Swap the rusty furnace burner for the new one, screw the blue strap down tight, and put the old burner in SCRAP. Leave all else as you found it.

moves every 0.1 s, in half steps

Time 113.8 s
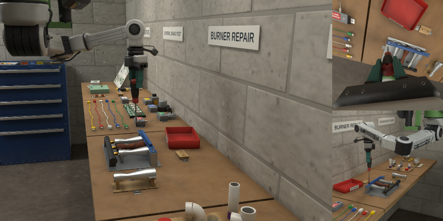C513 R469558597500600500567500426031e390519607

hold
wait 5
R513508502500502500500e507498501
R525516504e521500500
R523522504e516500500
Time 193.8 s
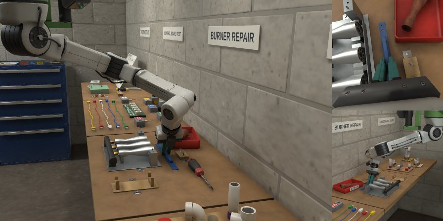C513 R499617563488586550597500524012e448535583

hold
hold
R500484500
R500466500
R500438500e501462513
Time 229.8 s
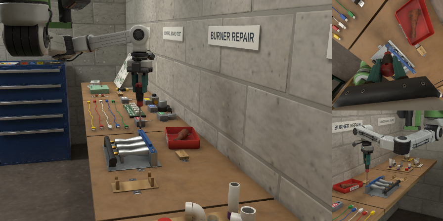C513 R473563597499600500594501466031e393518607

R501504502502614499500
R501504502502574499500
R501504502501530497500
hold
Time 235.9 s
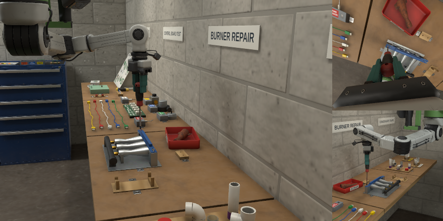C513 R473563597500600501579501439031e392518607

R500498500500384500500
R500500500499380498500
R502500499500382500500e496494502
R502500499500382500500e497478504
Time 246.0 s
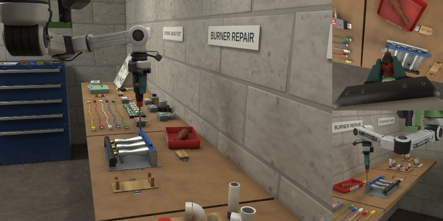C513 R473564597500600500562500422031e392518607

R501496502500492500500
R500494500502452499500
R500496500502408499500
R500498500502384499500e504512498
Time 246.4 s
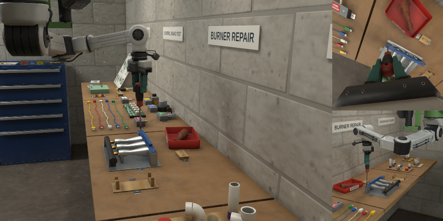C513 R473563597500600501585500447031e392519607

R502500499500378500500
R499500498500378500500e504512498
R500500500502380499500e500502500
R500498500502382499500e499480503
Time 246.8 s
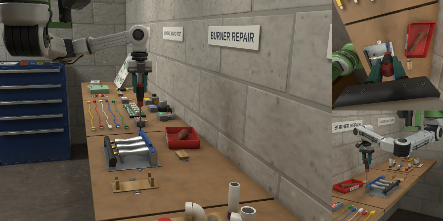C513 R473563597500600500595500532031e393521607

R502498499502382499500
R501500502502382499500e500500500
R502500499500380500500
R500500500500378500500e501486502
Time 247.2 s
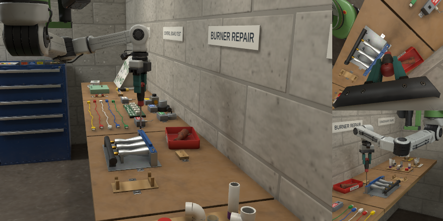C513 R473563597500600501536499593031e393521607

R500500500500380500500e499480503
R500500500499380498500
R502500499499378498500e504512498
R500500500499378498500
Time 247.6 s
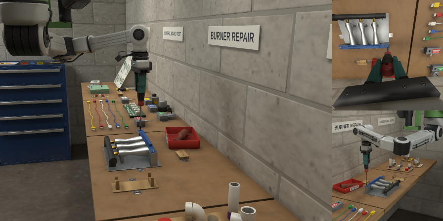C513 R473563597500600501451499587031e393519607

R498500501499378498500e496500500
R498500501499378498500e495480503
R500500500500380500500
R500500500500380500500e502506499
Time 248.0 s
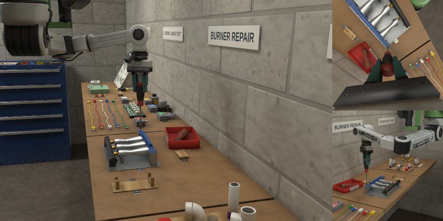C513 R473563597500600501401500517031e393518607

R500500500500378500500
R498500501499378498500e499512498
R498502501499384498500
R498504501499424498500e497504499
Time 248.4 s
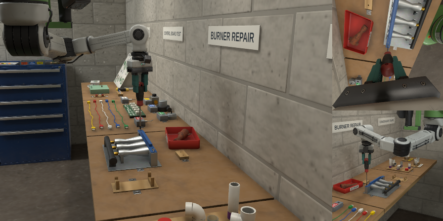C513 R473563597500600501424501435031e393521607

R500510500500474500500e498492501
R502510499500538500500e496488502
R502510499500590500500e498492501
R502510499500618500500e498492501
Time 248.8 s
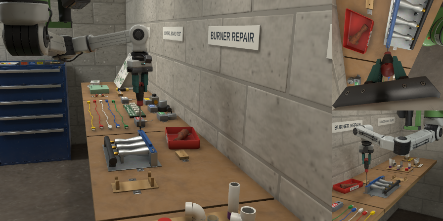C513 R473563597500600501420500441031e393518607

R501510497500624500500e502504499
R501512497500624500500e497508499
R502512499500624500500e500500500
R502512499500624500500e497508499
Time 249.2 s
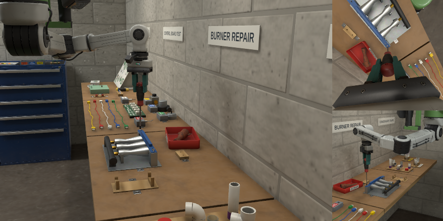C513 R473563597500600501406500535031e393517607

R502512499500624500500
R501512497500624500500
R499512498500624500500
R499512498500624500500
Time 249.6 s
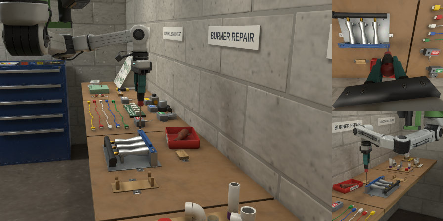C513 R473563597499600501457499590031e393517607

R500512500498624501500
R500512500498624501500e499514498
R499512498500624500500
R499512498500626500500
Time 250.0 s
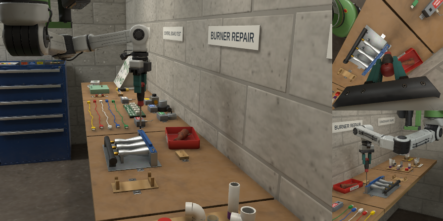C513 R473563597499600501543499590031e393518607

R499512498498624501500
R499512498498624501500
R499512498498624501500
R500512500498624501500e495516498
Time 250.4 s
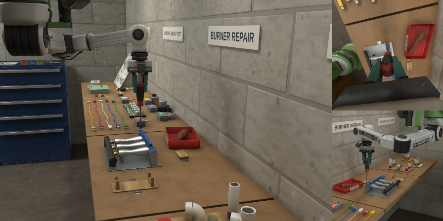C513 R473563597500600502599500512031e392517607

R500512500498624501500
R500512500498624501500
R498512501498620501500
R498512501498580501500e495514498
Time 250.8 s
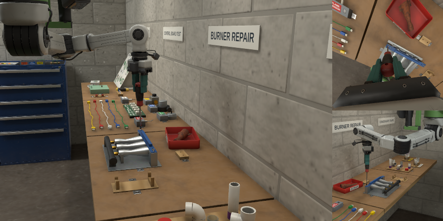C513 R473563597500600501573501432031e392517607

R499512498498534501500
hold
hold
R499500498498500501500
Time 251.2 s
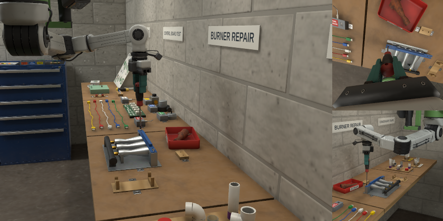C513 R473563597500600501562501422031e392518607

R499488498498496501500
R500486500498482501500
R498490501500462500500
R498496501500438500500
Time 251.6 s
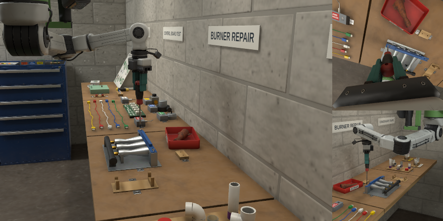C513 R473561597500600500570501428031e393518607

R498496501500416500500e496504500
R500496500500396500500e498496501
R500496500502384499500e498494501
R498498501502380499500
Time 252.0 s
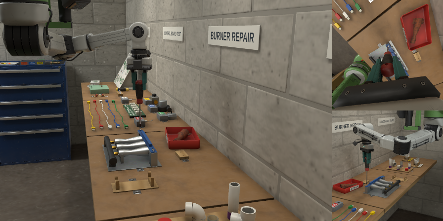C513 R473561597500600500600500497031e393518607

R498498501500380500500e497508499
R498498501499378498500e494494501
R498496501500378500500
R498496501500378500500e502506499
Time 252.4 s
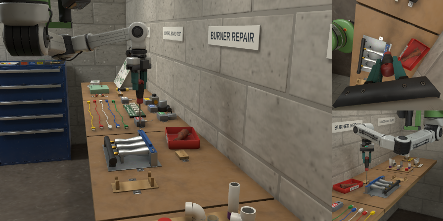C513 R472561597500600501573499568031e392518607

R500496500500378500500e500502500
R498498501500378500500e498494501
R497498504500380500500
R497498504500380500500e496500500
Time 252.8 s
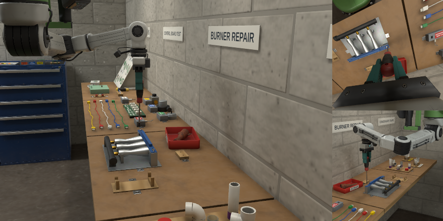C513 R472560598500600501483499598031e392519607

R499498503500378500500e498492501
R499496503500378500500
R498496501499378498500e497506499
R496496502499378498500e497502499
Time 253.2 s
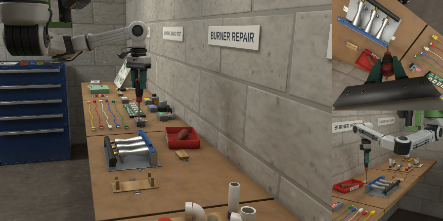C513 R472560598500600500419500558031e392519607

R495496503500378500500e494492501
R496498502500380500500
R496498502500386500500e496500500
R498498501500400500500e494494501
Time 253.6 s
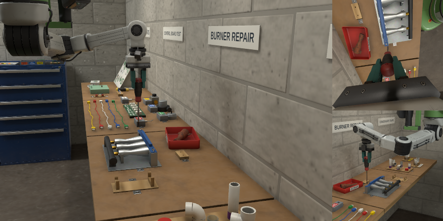C513 R471559599500600500407500465031e391518607

R498496501500418500500
R498498501500444500500
R498498501500466500500
R500498500500484500500
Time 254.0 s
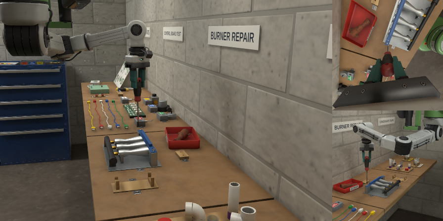C513 R471559599500600500431500428031e391518607

R500500500500494500500
R499500498
hold
R500498500
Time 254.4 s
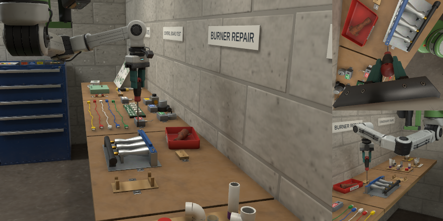C513 R471559599500600500433500426031e391519607

hold
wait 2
R507510492
R515520485e513504499
R514526488e507498501
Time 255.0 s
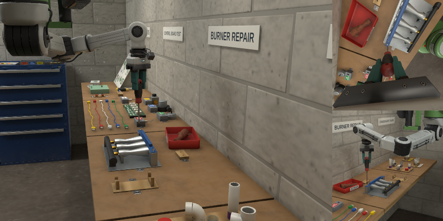C513 R472561598500600500433500426031e392519607

R506522494e503494501
R502514499
hold
R500502500
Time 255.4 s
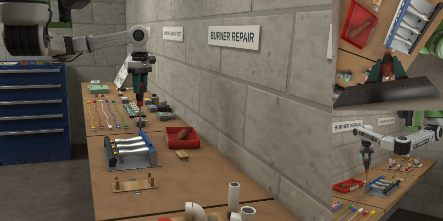C513 R473564597500600500433500426031e392519607

hold
R500502500502508499500
R500504500502548499500
R500504500502594499500
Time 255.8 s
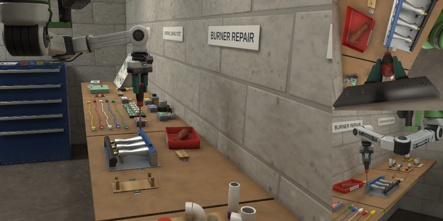C513 R473564597500600500418500443031e392519607

R502506499500618500500
R502506499501622502500
R502506499501622502500
R500506500500622500500
